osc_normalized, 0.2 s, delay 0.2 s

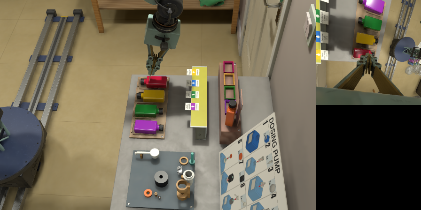R 905 16 101, -25 -1 -97, -97 -3 25, 0. Camera 1080 -990 1204, -10 60 -80, 99 8 -6

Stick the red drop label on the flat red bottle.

[0.000, 0.003, 0.001, 0.000, 0.000, 0.000, 1.00]
